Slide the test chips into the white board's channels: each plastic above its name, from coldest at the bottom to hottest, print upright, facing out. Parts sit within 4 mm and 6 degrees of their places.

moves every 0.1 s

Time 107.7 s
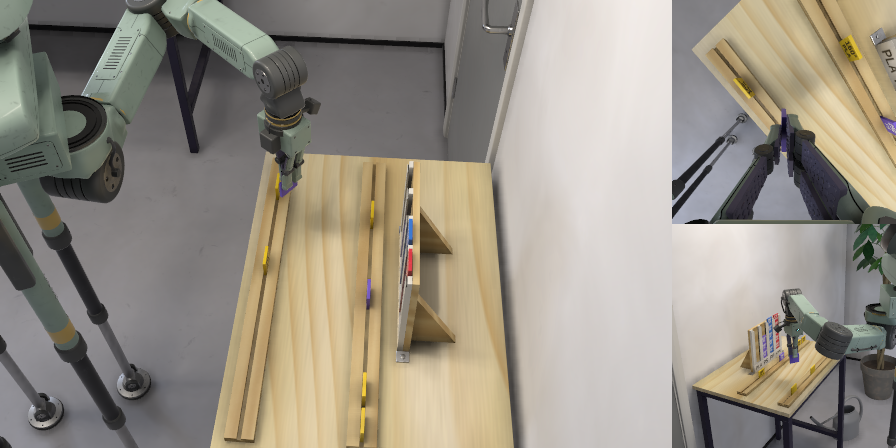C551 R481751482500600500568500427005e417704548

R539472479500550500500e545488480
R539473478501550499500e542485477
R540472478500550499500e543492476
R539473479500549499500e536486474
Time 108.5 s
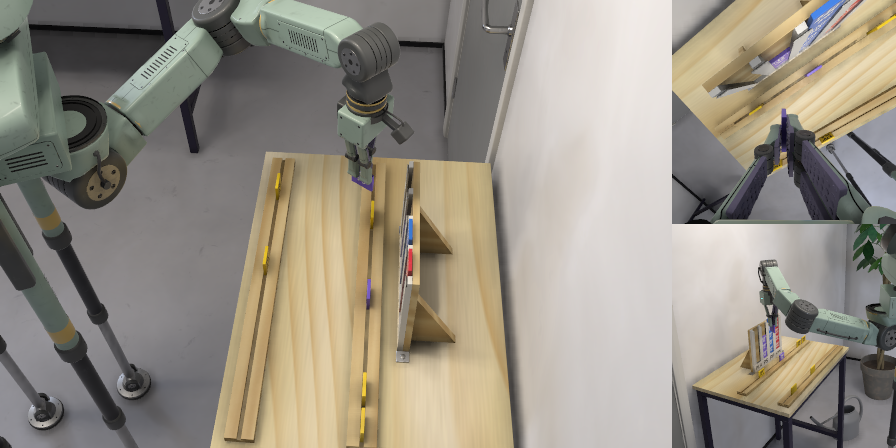C551 R516726463499600500431499428005e453696525

R540478476500551499500e528487461
R537481476500549499500e528494460
R533491478500545499500
R525500483501539499500
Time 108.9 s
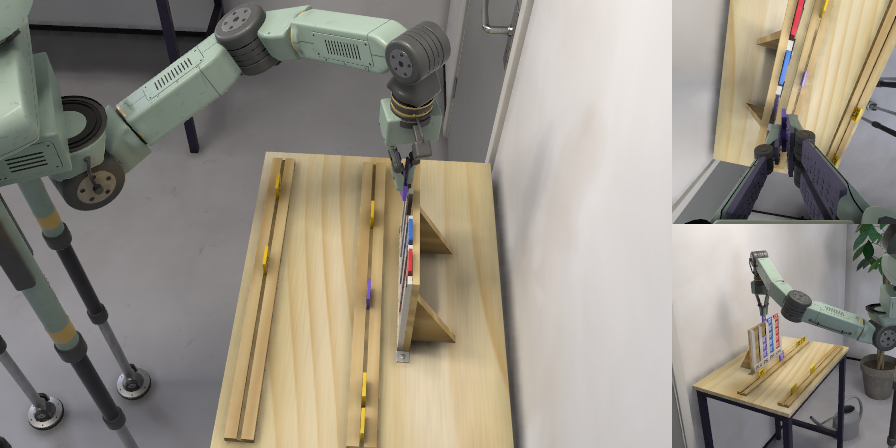C551 R531720453499600500400499491005e465693507

R515507490500526499500
R506511496500511499500
R502508499
hold
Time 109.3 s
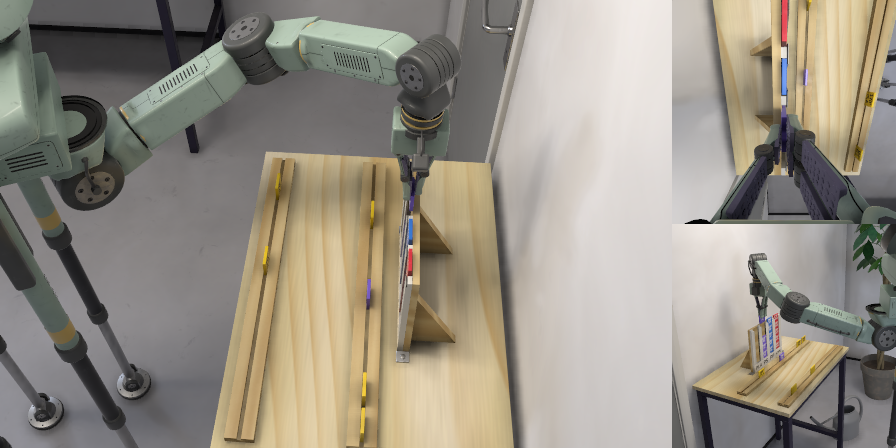C551 R534723451500600500400500508005e468695504

hold
R500504500
R500508500
R500512500
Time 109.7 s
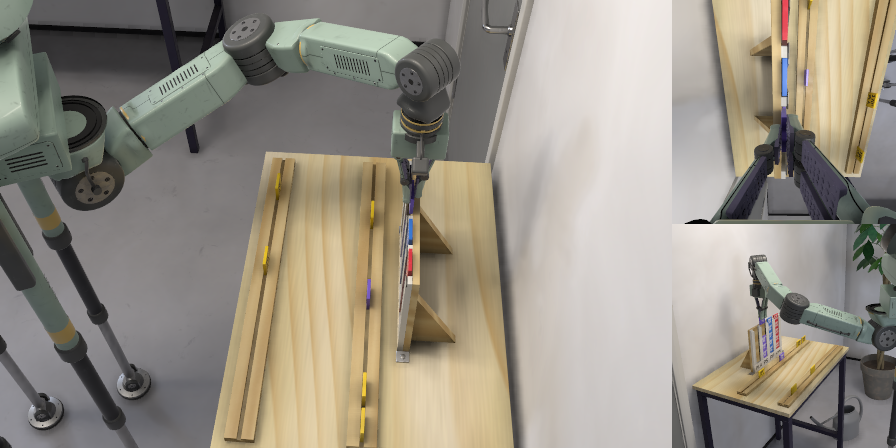C551 R534725451500600500400500507005e468696504

R500514500
R500514500
R500511500500500500514e498500504
R500506500e497497503
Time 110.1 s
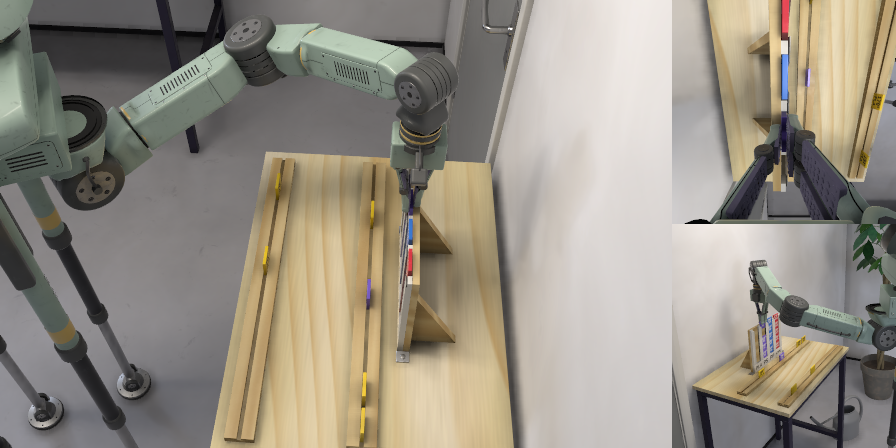C551 R534731451500600500400500507007e468698506

hold
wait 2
R500500500
hold
hold
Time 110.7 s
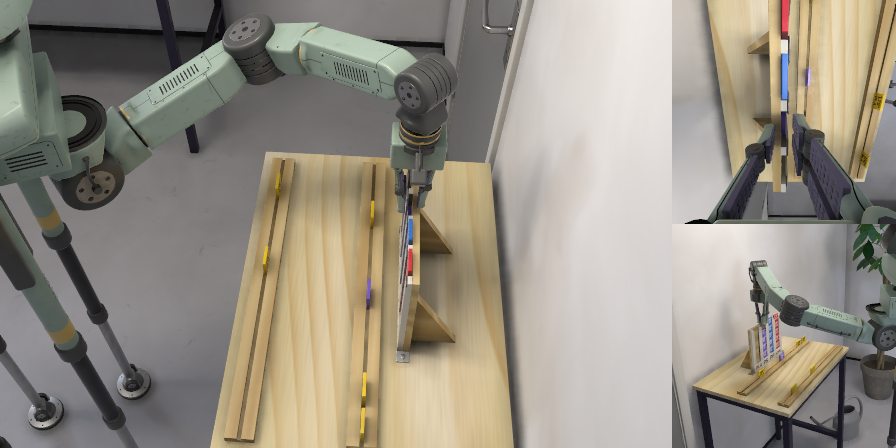C551 R534731451500600500400500507020e468697506

R500493500
R499486500
R494485499
R486490498
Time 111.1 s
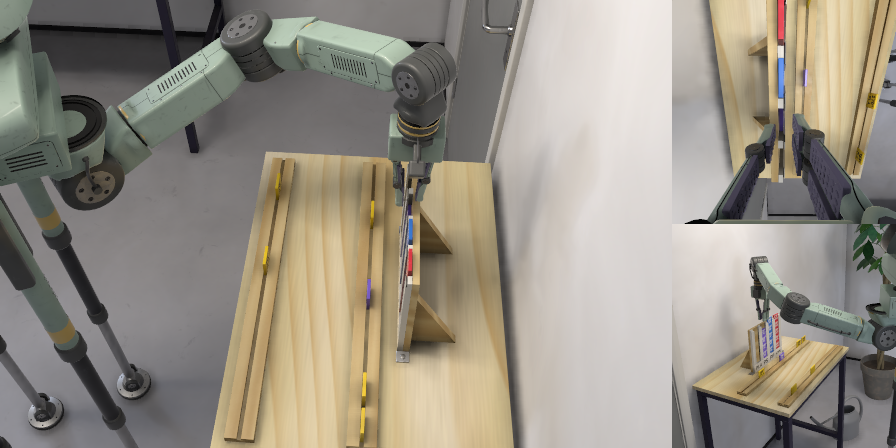C551 R532726451500600500400500507020e467695506

R473496496
R463502494
R464509493
R471517490
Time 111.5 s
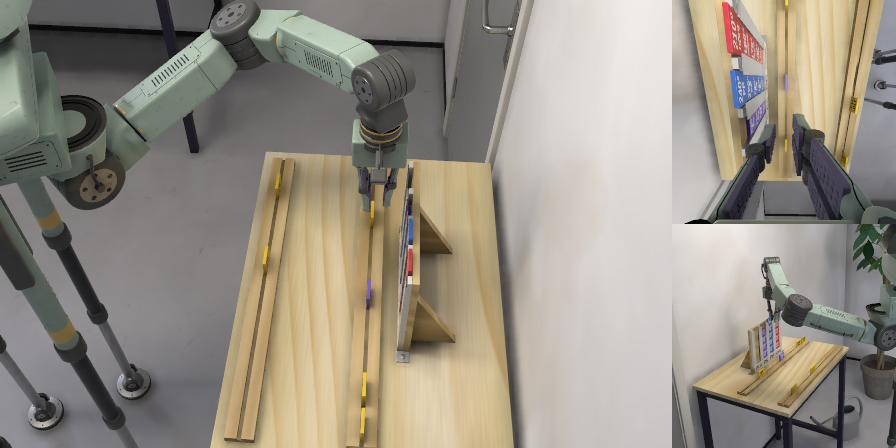C551 R518728448501600501400501507020e462694513

R483528485
R494538482
R502545481
R506547483499499500500
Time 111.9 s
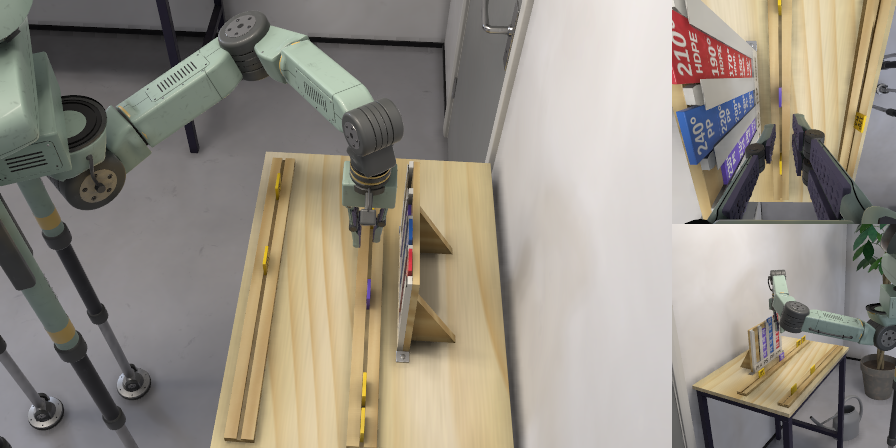C551 R515745440500600501400500507020e465701513

R505548487
R504547491
R503542495
R501536498
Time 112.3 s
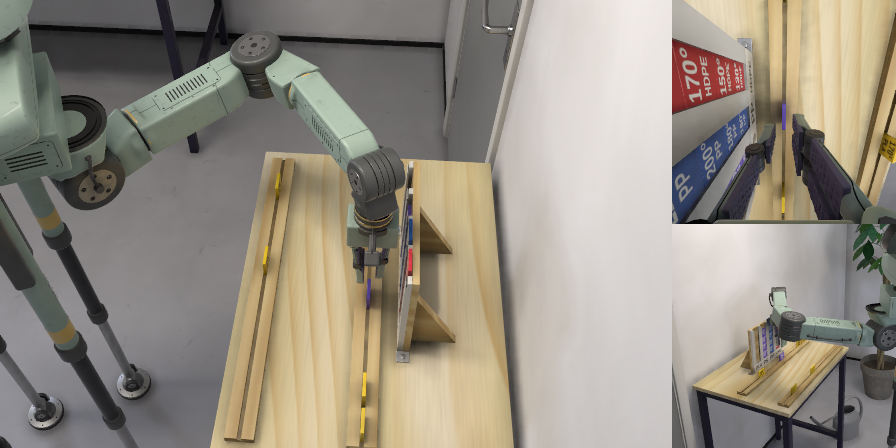C551 R517765437500600500400500507020e468711512

R500525499
R500516500
R500507500
hold
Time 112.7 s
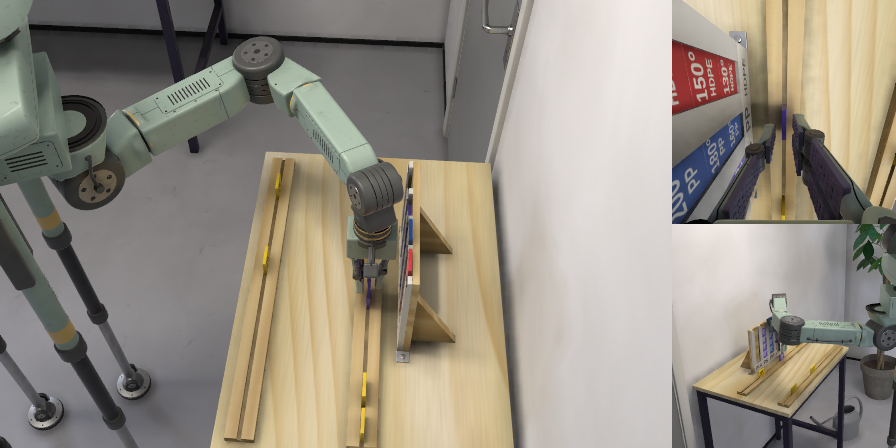C551 R517771437500600500400500507020e468714513

hold
R500508500
R500516499
R500516499
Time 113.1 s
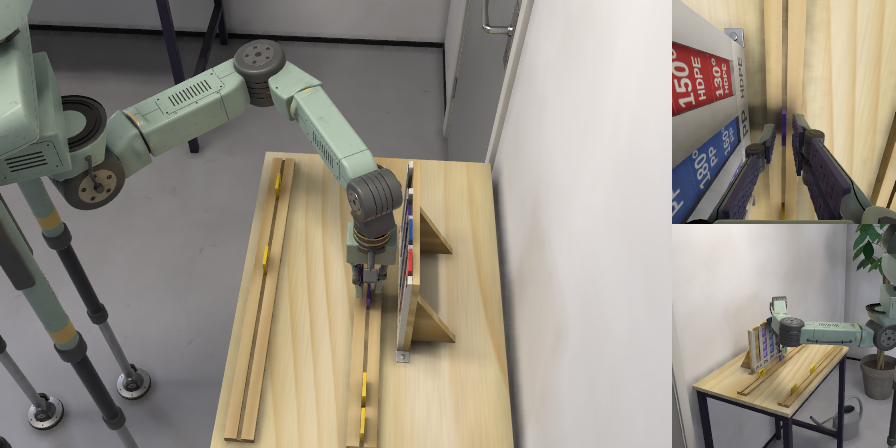C551 R517775436500600500400500506020e469716513

R500511500
R500505500
hold
hold
R500500500500500500480
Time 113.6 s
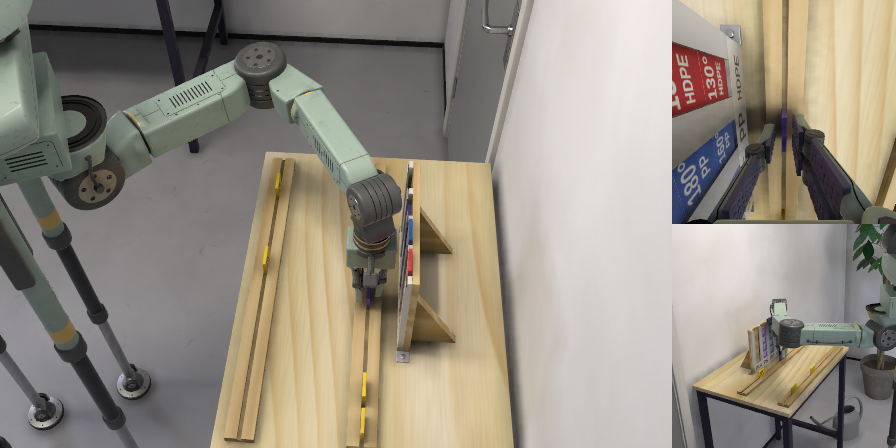C551 R517777436500600500400500507020e469717513

hold
hold
hold
hold
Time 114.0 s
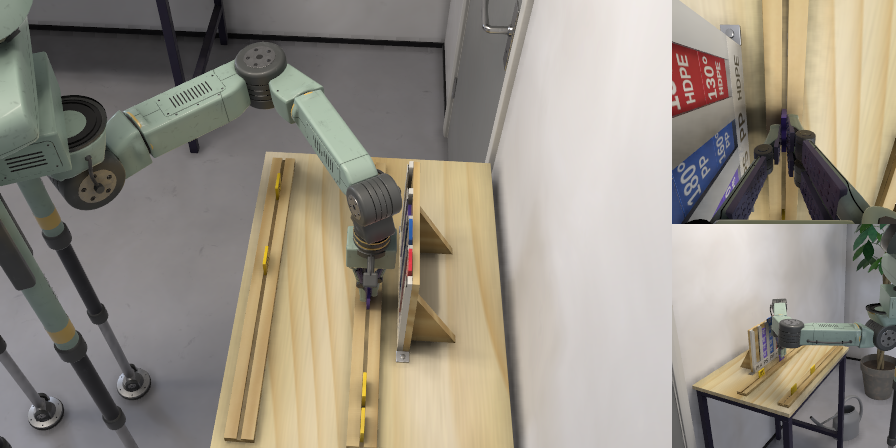C551 R517777436500600500400500507006e469717513

hold
hold
hold
R500495500
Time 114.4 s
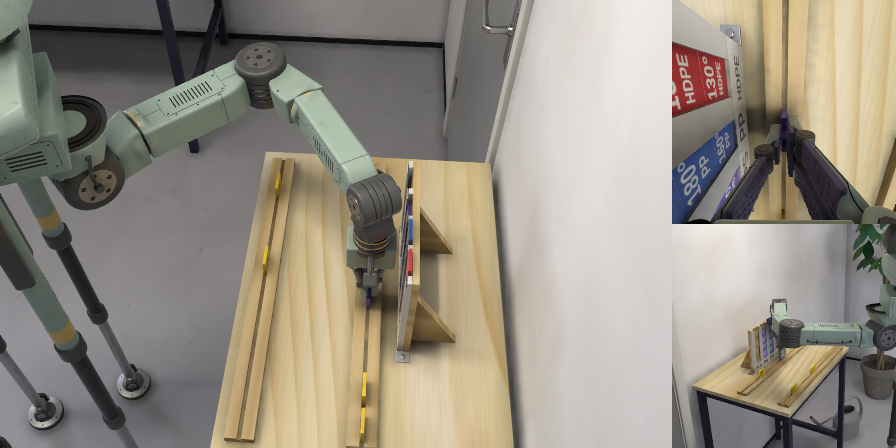C551 R517777436500600500400500507005e469717513

R500486500
R498473500
R495459500
R494451502
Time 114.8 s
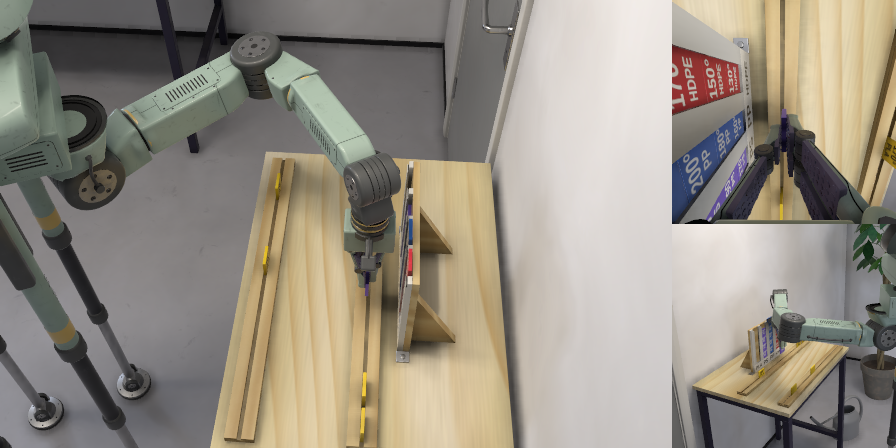C551 R516763437501600500400501507005e468711513

R496448505
R501448510
R506450514
R510451517
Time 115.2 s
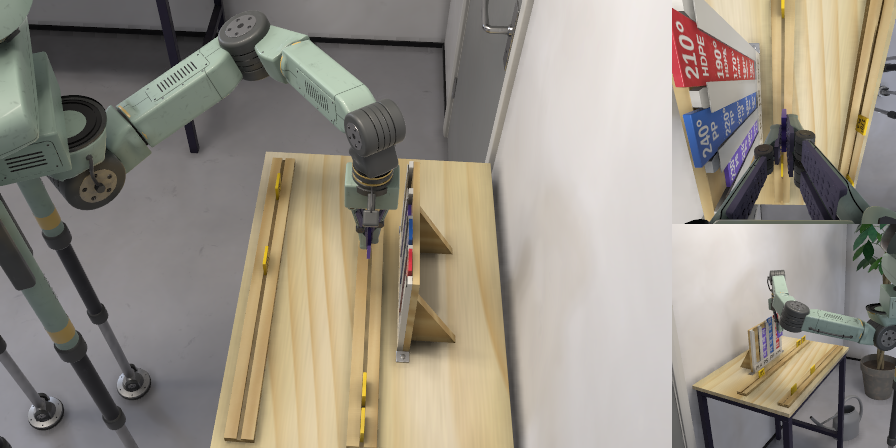C551 R517740441500600499400500507005e465700513

R513452518501501500500
R518456517
R525462516
R529475514
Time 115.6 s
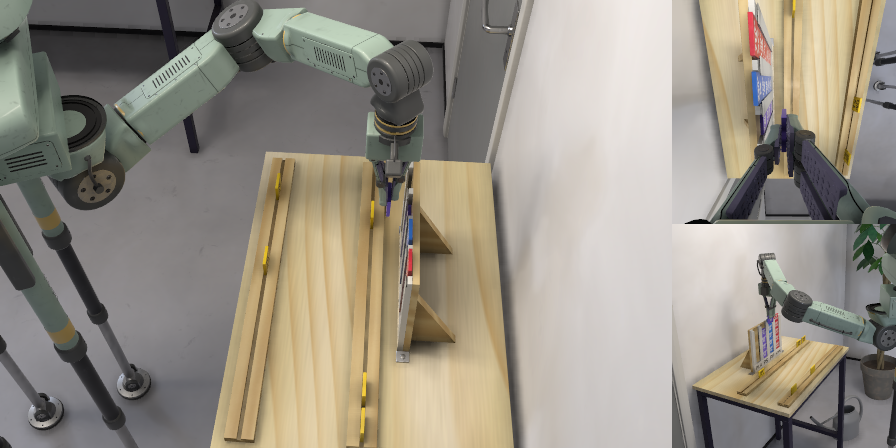C551 R526722449500600500400500507005e464692509

R530489510
R523501506
R512510502
R505511501
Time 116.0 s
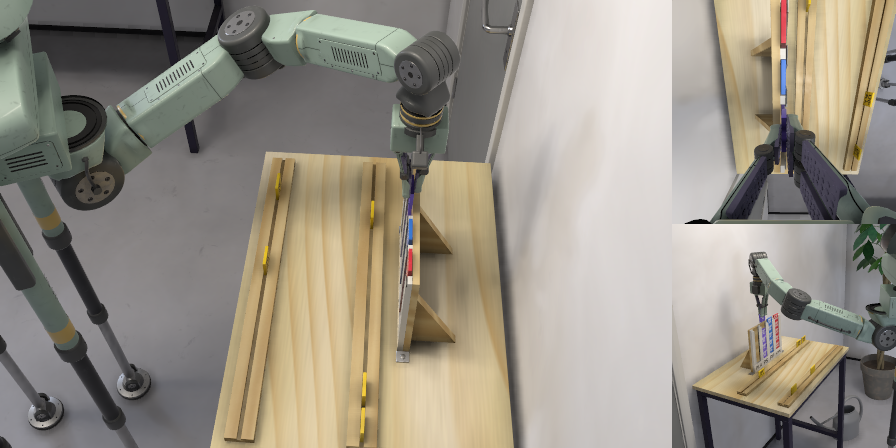C551 R534722451500600500400500508005e467692504

hold
hold
hold
R500504499
R500508499
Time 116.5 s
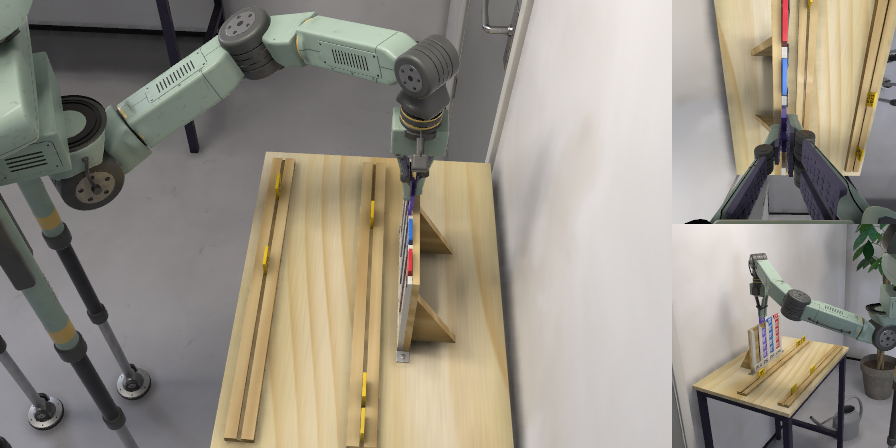C551 R534724451500600500400500507005e467693504

R500512499
R500514500
R500514500
R500511499499500500514
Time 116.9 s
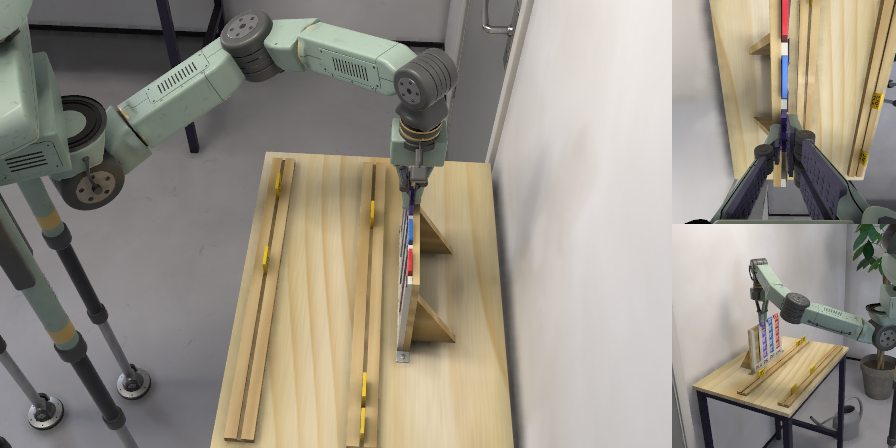C551 R534730451500600500400500507005e467695506

R500506500
hold
hold
hold
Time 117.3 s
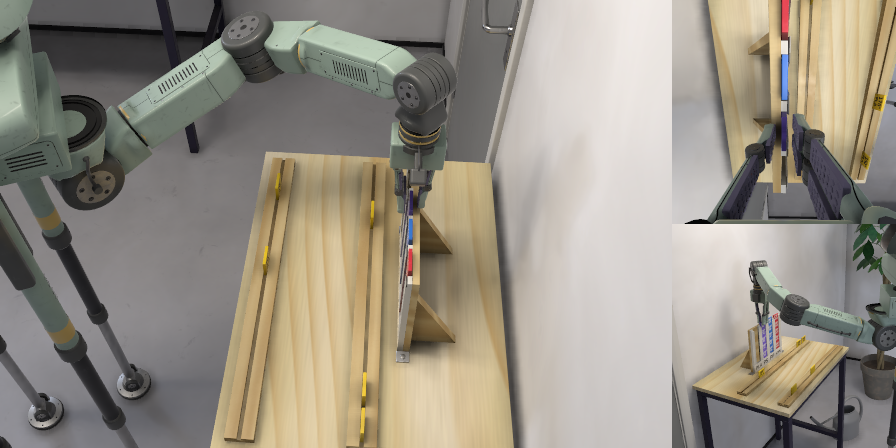C551 R534731451500600500400500507020e467696507

hold
R500493500
R499486501
R494485506
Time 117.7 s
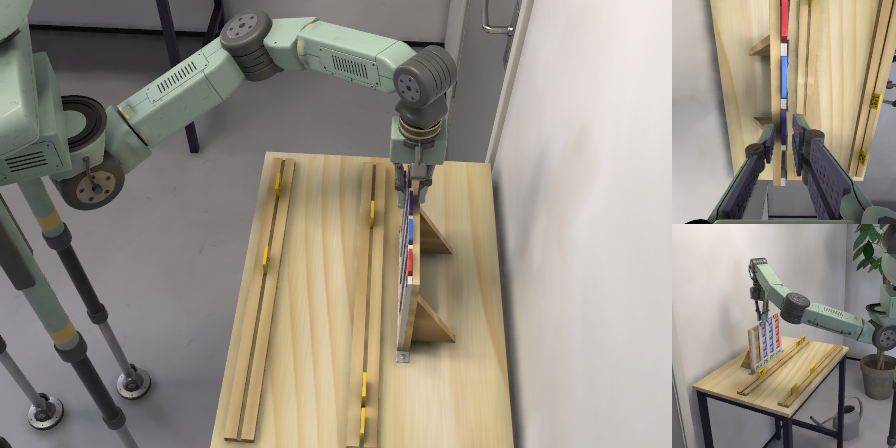C551 R533727451500600500400500507020e467695506

R488490513
R478498524e484504527
R470505532
R465511536
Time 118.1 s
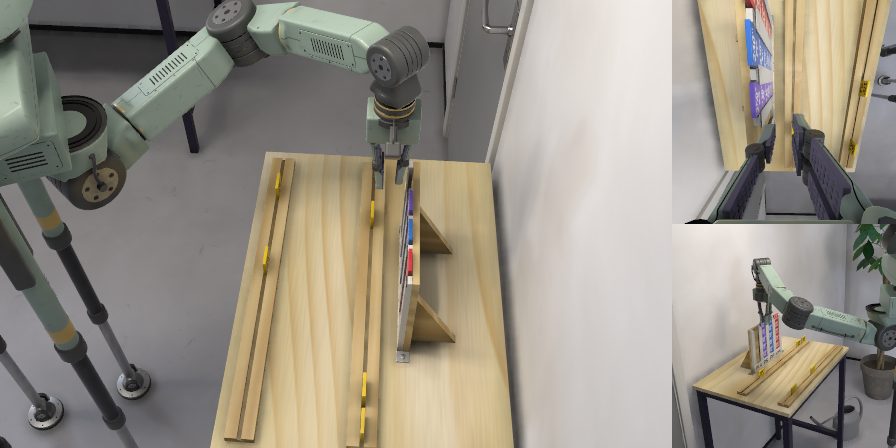C551 R523727463501600500400501507020e460696517

R463516535e462499540
R464521531e461498535
R464525530e463507533
R464528530
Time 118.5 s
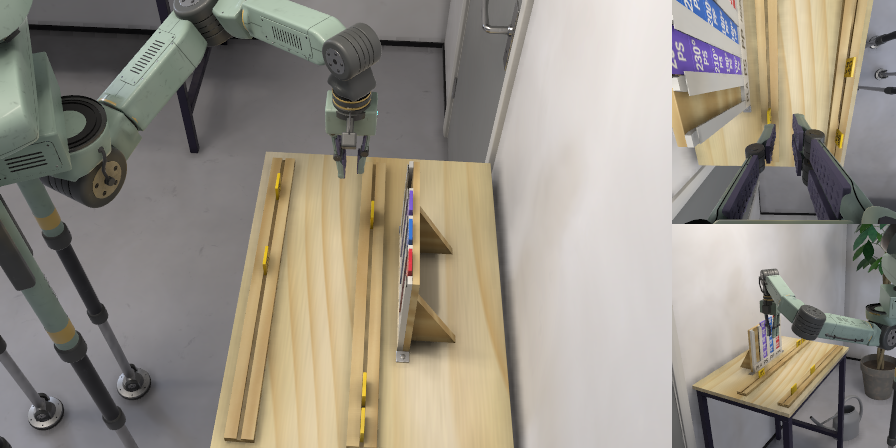C551 R507737477501600500400501507020e443697533

R464527529
R465526527e459508524
R464527528e453501521
R464527529e453506519
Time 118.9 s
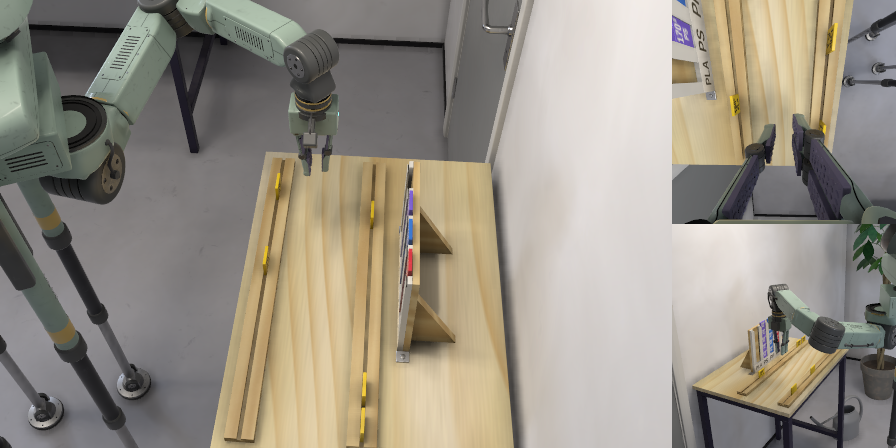C551 R491749489501600500400501507020e424701545

R465526528500500501500e457516517
R465528527
R466529526
R473529521
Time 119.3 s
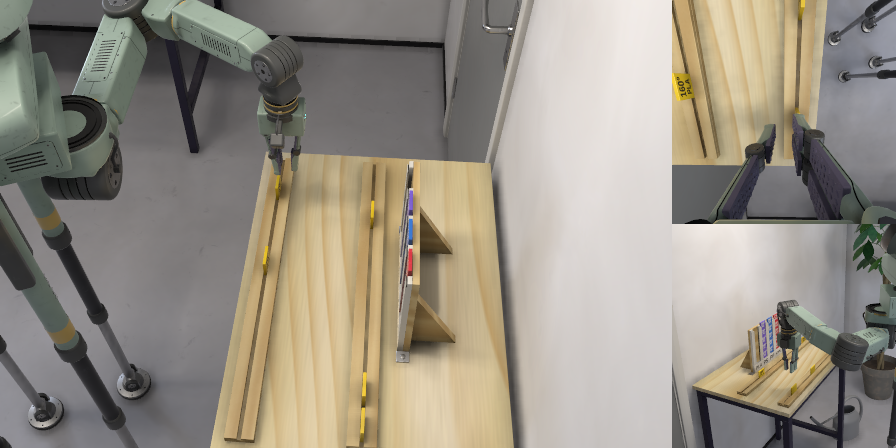C551 R476762501501600500400501507020e404710552

R481529516
R490524509
R496516503
R499508501
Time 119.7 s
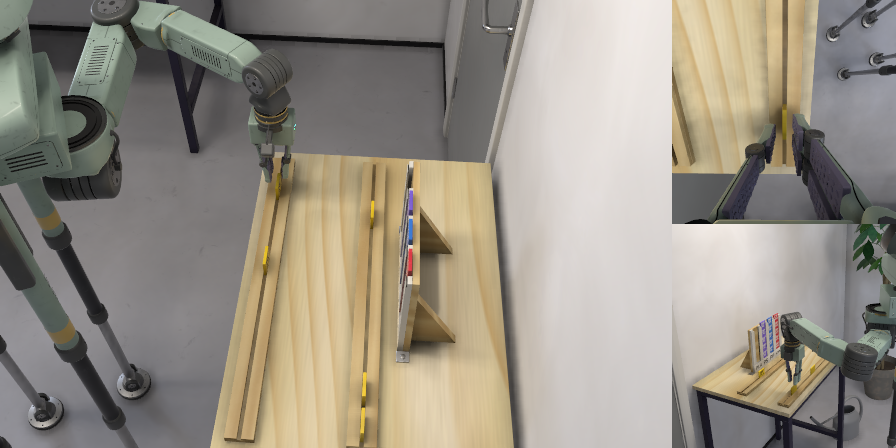C551 R472771504500600500400500507020e396716553

hold
hold
hold
R500509499
R500517499
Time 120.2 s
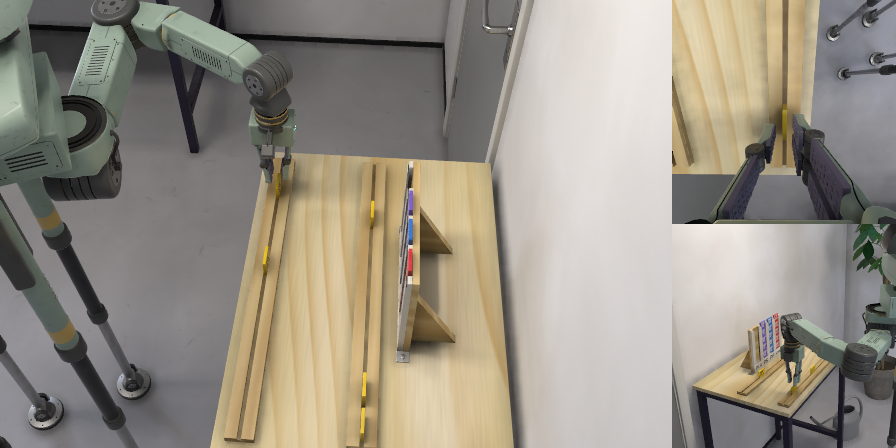C551 R472772504500600500400500507020e396717554

R500515499
R500509500500500500480
R499505500
hold
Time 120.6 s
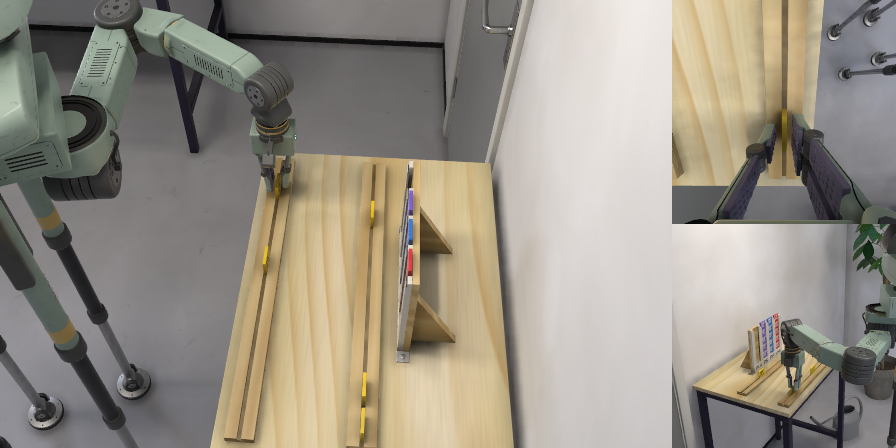C551 R472777504500600500400500507016e396719554

hold
hold
hold
R501499500
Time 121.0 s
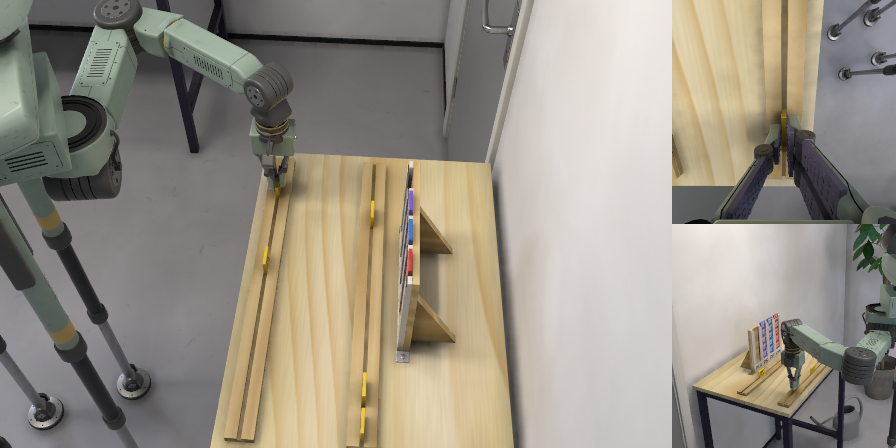C551 R472777504500600500400500507005e396719554

R501491501
R500482501500498500500
R500471500500491500500
R503462498500482500500
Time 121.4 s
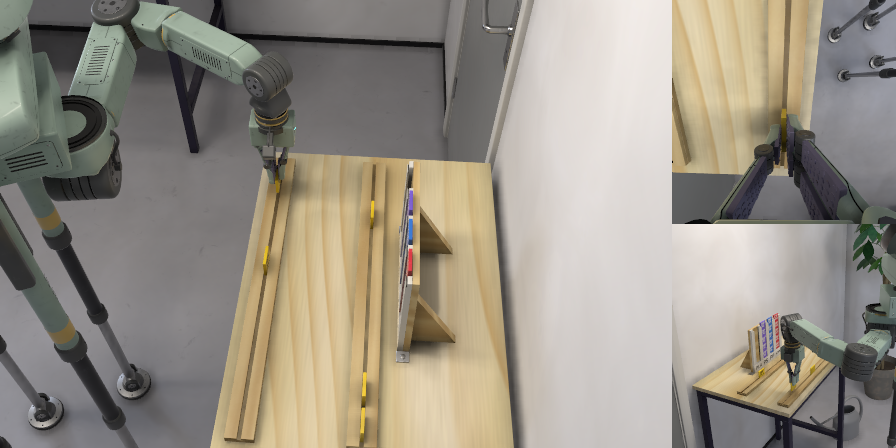C551 R472770504500600500400500501005e396715553

R512459493500468500500
R522461488500457500500
R532465482500452500500
R537469479500450500500
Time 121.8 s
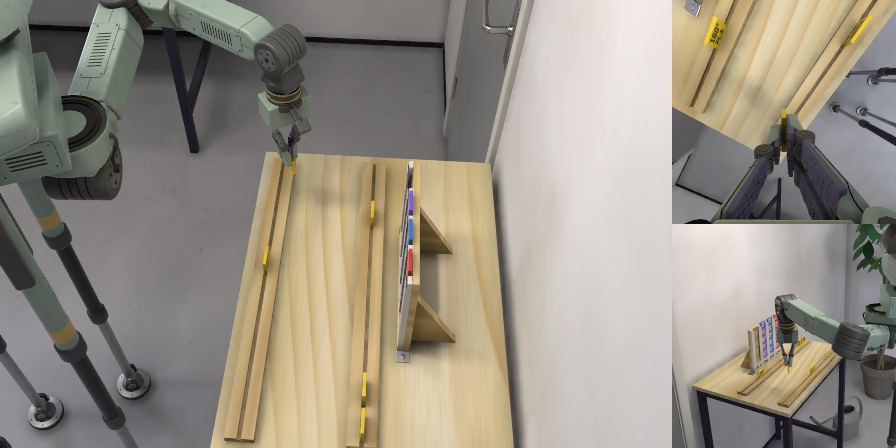C551 R481752499500600500417500445005e406699549

R538472479500451500500e541477483
R539472479500451499500e541486483
R539473479500450499500e541490482
R539473478500450499500e542492479
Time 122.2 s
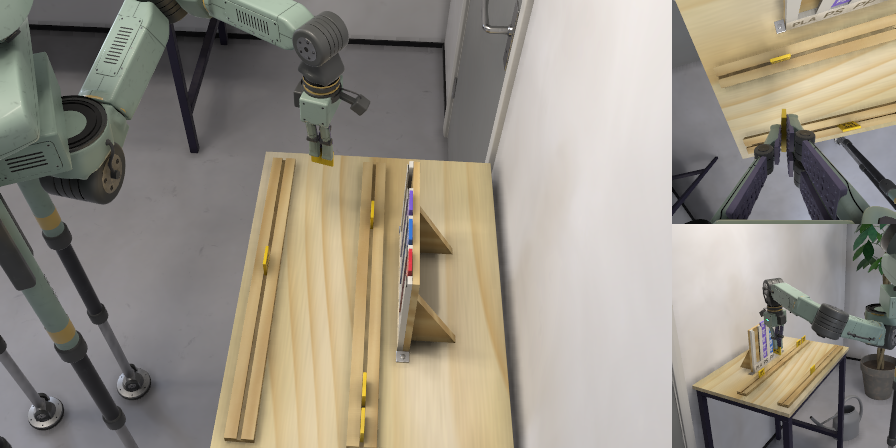C551 R498740490500600500477500403005e425691541

R539473478500450499500e539490476
R538473479500451499500e537489473
R538473478500451500500e536489470
R539475477500450500500e535487466
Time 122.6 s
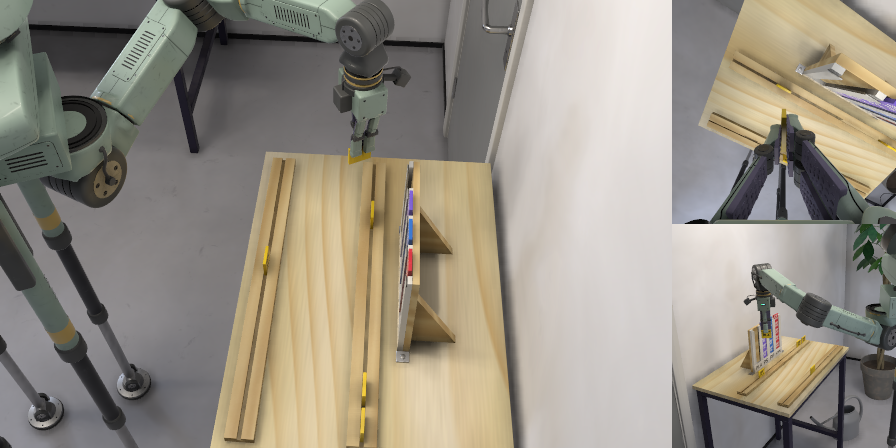C551 R515728480499600500550500413005e442686529

R539479476501450499500e535493465
R538482476501451499500e532494464
R533491478500454499500
R525499482500460499500
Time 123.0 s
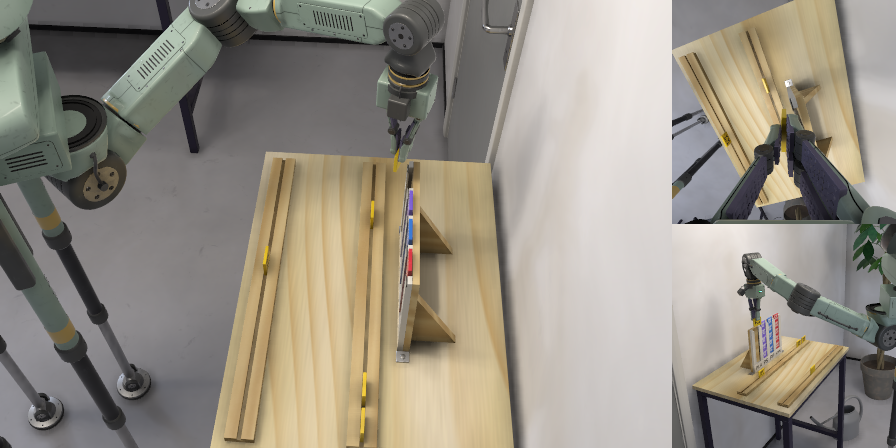C551 R531720469499600500595501469005e456683513

R514507490500475499500
R506511497500489499500
R501508500500496500500
R500503500500499500500
